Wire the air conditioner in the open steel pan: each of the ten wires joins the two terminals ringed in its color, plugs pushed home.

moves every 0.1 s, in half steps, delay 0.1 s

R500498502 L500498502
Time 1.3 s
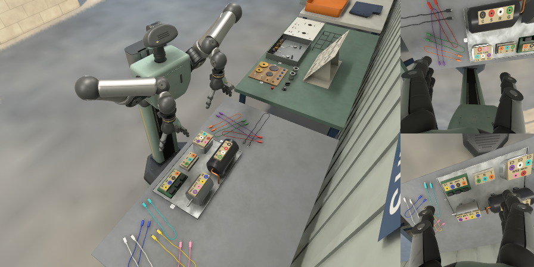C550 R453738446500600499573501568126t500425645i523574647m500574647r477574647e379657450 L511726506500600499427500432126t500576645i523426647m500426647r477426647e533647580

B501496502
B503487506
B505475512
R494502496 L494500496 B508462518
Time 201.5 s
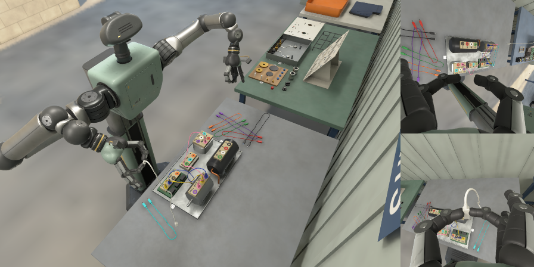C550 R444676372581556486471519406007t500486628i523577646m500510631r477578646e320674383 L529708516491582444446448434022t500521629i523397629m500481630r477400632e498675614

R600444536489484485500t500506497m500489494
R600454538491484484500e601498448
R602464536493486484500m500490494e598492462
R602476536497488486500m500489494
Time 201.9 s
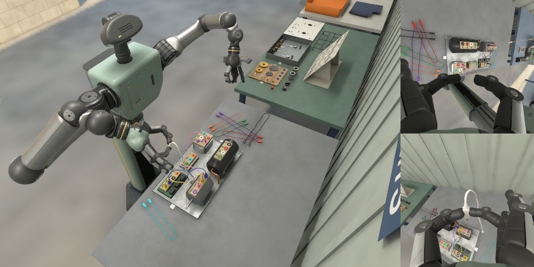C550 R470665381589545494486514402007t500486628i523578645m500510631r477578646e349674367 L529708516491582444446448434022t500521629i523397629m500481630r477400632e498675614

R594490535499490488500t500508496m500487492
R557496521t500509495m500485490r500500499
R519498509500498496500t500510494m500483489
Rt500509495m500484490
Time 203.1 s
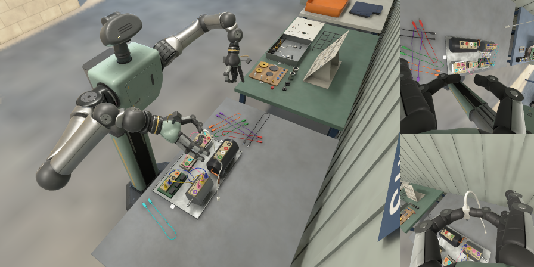C550 R494664389592538502495518402007t500486628i523578645m500510630r477577646e368675362 L529708516491582444446448434022t500521629i523397629m500481630r477400632e498675614

R602540534510496497500t500507496m500487492
R596550535512498499500t500509495m500485490
R590556533510500499500t500510494m500483489
R588558533508502500500t500511493m500481487
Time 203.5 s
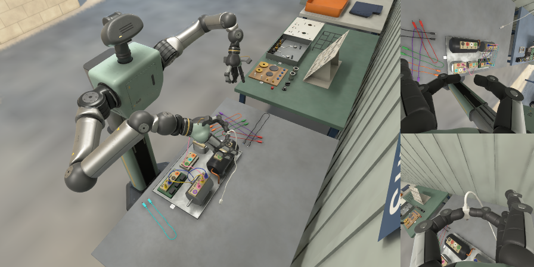C550 R519676398592538509498527404007t500486628i523578646m500510630r477578645e393682363 L529708516491582444446448434022t500521629i523397629m500481630r477400632e498675614

R586556529506502500500t500513492m500479485r500499500
R582554527504504502500
R574556528502504502500
R564554528500504500500
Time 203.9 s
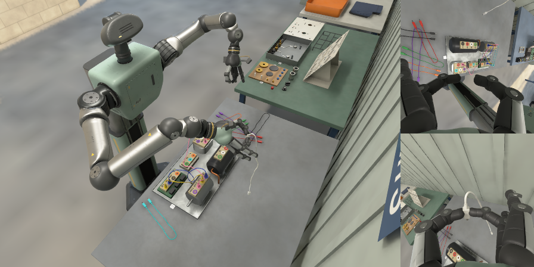C550 R536687404592539508496530405006t500486628i523578646m500510630r477577645e405686367 L529708516491582444446448434022t500521629i523397629m500481630r477400632e498675614

R548554525500506500500
R531552522498506500500
R517550523496504500500t500512493m500480486
R505548524496502502500t500508496m500485491r500499501
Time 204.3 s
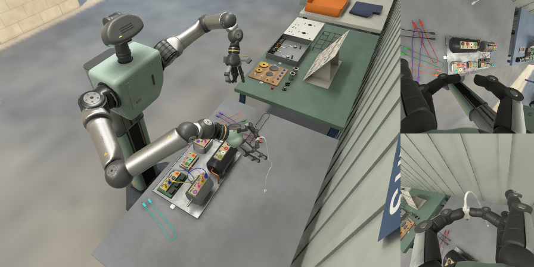C550 R547701410592540504492528404006t500486628i523578646m500510630r477577645e416693372 L529708516491582444446448434022t500521629i523397629m500481630r477400632e498676614

R493544524494502502500t500505497i500499500m500490494
R482548529492500500500
R472546532492500500500
R464548532492500502500r500501500
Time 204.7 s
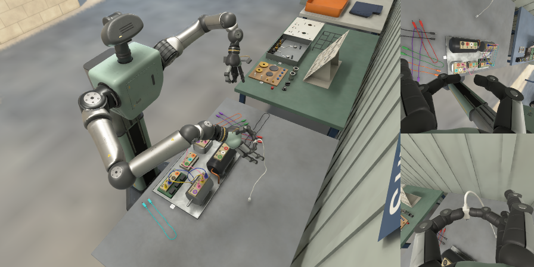C550 R544711416591541502492523403007t500486628i523577646m500510630r477576646e416698373 L529708516491582444446448434022t500521629i523397629m500481630r477400632e498676614

R460548538492498502500
R459552546490498505500
R455556555490498505500
R453554559490496503500
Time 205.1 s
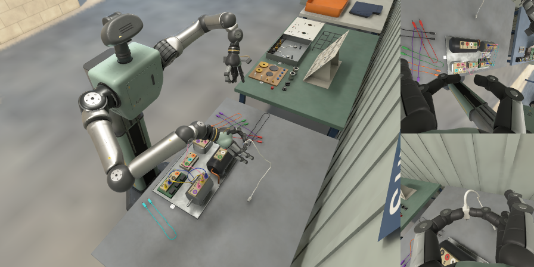C550 R535723426590544500492516402007t500486628i523577646m500510630r477578646e414703373 L529708516491582444446448434022t500521629i523397629m500481630r477400632e498675614

R455556559490496505500
R461556556490498505500e513512511
R467562560490500505500e529488510
R474568566490500505500e545470515
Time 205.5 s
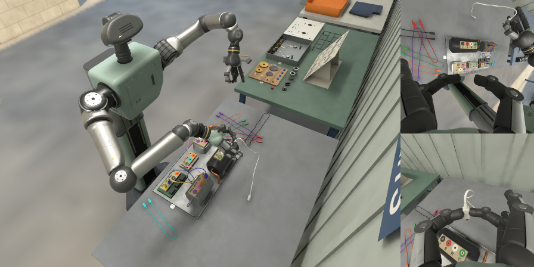C550 R527736439589546498493508401007t500486628i523577646m500510630r477578646e416705375 L529708516491582444446448434022t500521629i523397629m500481630r477400632e498675614

R478574565490500507500e559460521
R481576559490500507500e568456532
R485576547492500504500e564460534
R488572535494498502500e556462533
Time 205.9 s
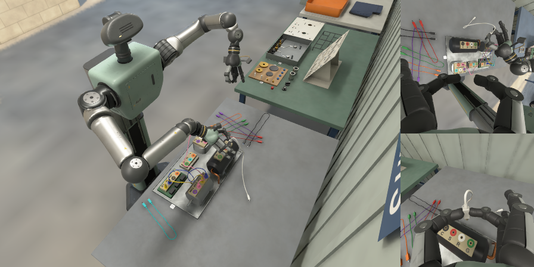C550 R524750450587549495493502400007t500486628i523577646m500510630r477578646e426698380 L529708516491582444446448434022t500521629i523397629m500481630r477400632e498675614

R488562531496498504500e550474537
R488550529496500504500e546486539
R489546523i500501500r500500499e534500536
R493546514498502502500e524512527
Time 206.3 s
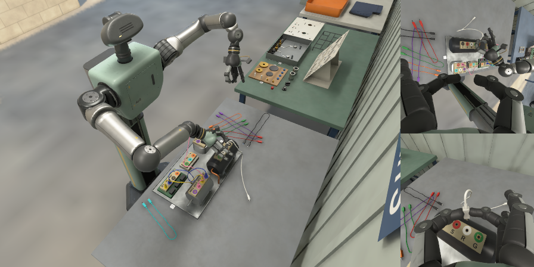C550 R522763457586551494494499400007t500486628i523577646m500510630r477578646e437692388 L529708516491582444446448434022t500521629i523397629m500481630r477400632e498675614

R492540506
R494532502
R496518500
hold
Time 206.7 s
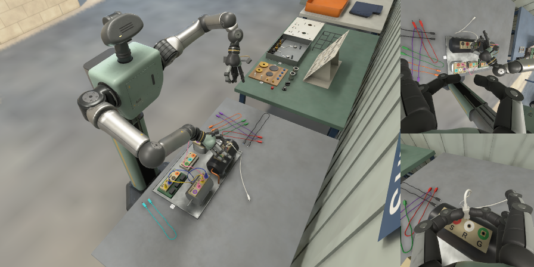C550 R521771458586551493493498400007t500486628i523578646m500510630r477577645e442693392 L529708516491582444446448434022t500521629i523397629m500481630r477400632e498675614

hold
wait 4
R496498498
hold
hold
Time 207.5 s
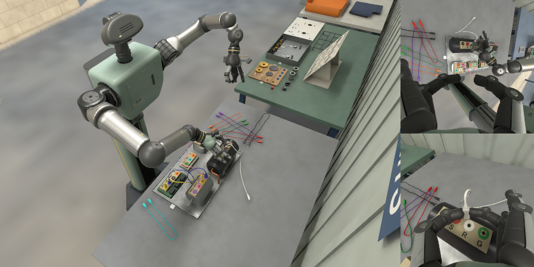C550 R521772458585551493493498400007t500486628i523578646m500510630r477577645e442693393 L529708516491582444446448434022t500521629i523397629m500481630r477400632e498675614

hold
R498500500497506488500
R500504498495512476500
R500502496494514472500t500506497m500489493
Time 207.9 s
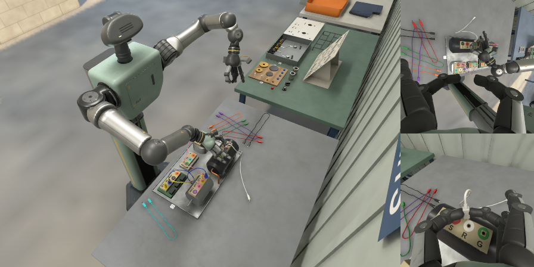C550 R522772457589544488488497401007t500486628i523578646m500510630r477577645e447689399 L529708516491582444446448434022t500521629i523397629m500481630r477400632e498675614

R500500496494514470500
R500500494494514470500t500508497i500500499m500487492
R500500496494514472500t500509495m500485490
R500498496497510480500t500510495m500483489
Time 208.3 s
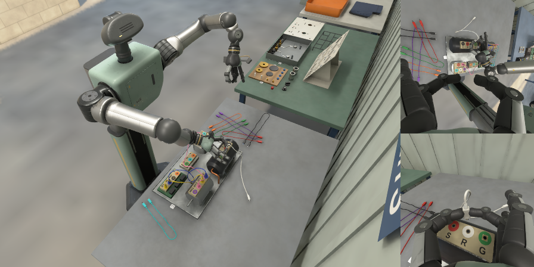C550 R522772456594526479479497402007t500486628i523577645m500510630r477578645e456685414 L529708516491582444446448434022t500521629i523397629m500481630r477400632e498675614

R498500498497506488500t500511494m500481487
R498500498500504494500t500508496i500499501m500486491r500499501
R496500500500502498500t500505497m500490494
hold
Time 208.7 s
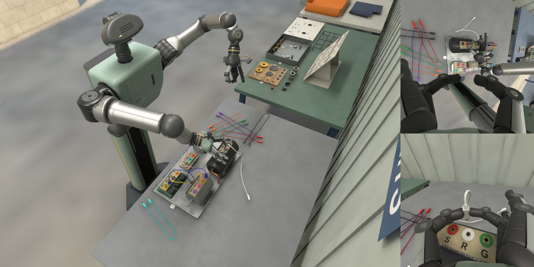C550 R523772456595517475475498403007t500486628i523577645m500510630r477577645e459686422 L529708516491582444446448434022t500521629i523397629m500481630r477400632e498675614

hold
R490502501502500504500t500507497i500501499m500488493r500501499
R482504503504500508500t500510495i500502499m500484490
R478504505505500510500m500483489
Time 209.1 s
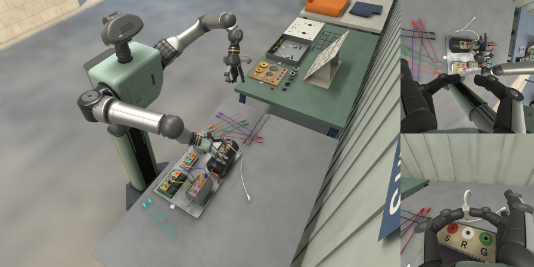C550 R522772456595519475475498403007t500485628i523577645m500510630r477577645e459687421 L529708516491582444446448434022t500521629i523397629m500481630r477400632e498675614

R480504503505500510500t500511494i500501500r500501500
R484508503502500508500
R490512503
R494512502
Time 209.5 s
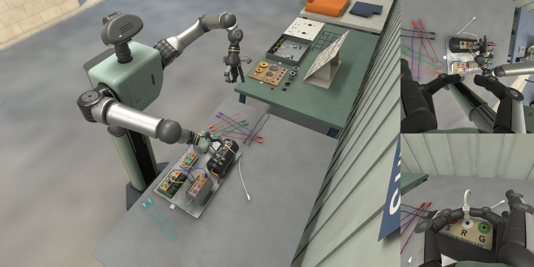C550 R518774457593526475475499403006t500486628i523578645m500510630r477578645e457688416 L529708516491582444446448434022t500521629i523397629m500481630r477400632e498675614

R498510500
R498508498
R496510498
R496516500t500513493m500479486
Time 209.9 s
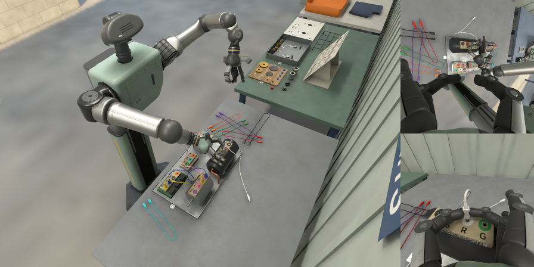C550 R518776457593526475475498403006t500486628i523578645m500510630r477578645e457689417 L529708516491582444446448434022t500521629i523397629m500481630r477400632e498675614

R498518500t500515491m500476482
Rt500517489m500473479
R498508500t500519487m500471475
Rt500521485m500469472
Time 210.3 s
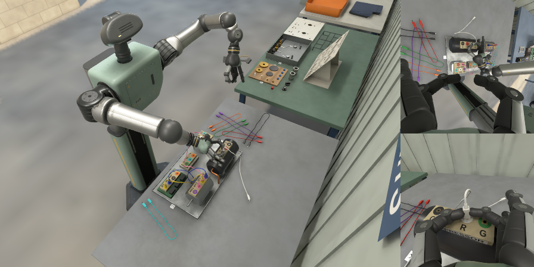C550 R518778457593526475475499403006t500486628i523578645m500510630r477578645e458691419 L529708516491582444446448434022t500521629i523397629m500481630r477400632e498675614

Rm500467470
Ri500499500
R498510498502500502500
R500516498502500504500
R500520498
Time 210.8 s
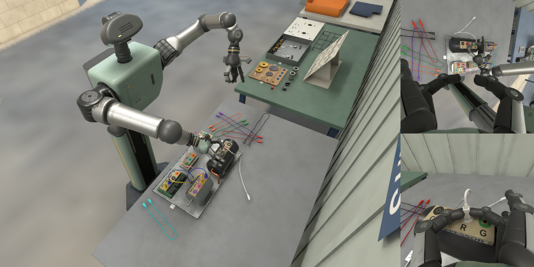C550 R518778457593526475475499403006t500486628i523577645m500510630r477578645e457691418 L529708516491582444446448434022t500521629i523397629m500481630r477400632e498675614

R498524498500498504500
R500520498500498500500
hold
R500520498502500508500
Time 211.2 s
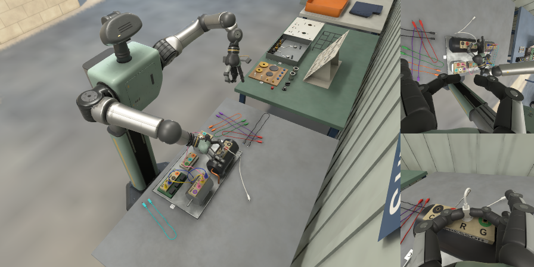C550 R518779457593527476475498403006t500486628i523577645m500510630r477578645e457691418 L529708516491582444446448434022t500521629i523397629m500481630r477400632e498675614

R502520498505500518500e484516465
R502518498505500510500
R500518498500500498500
R500518498498498494500
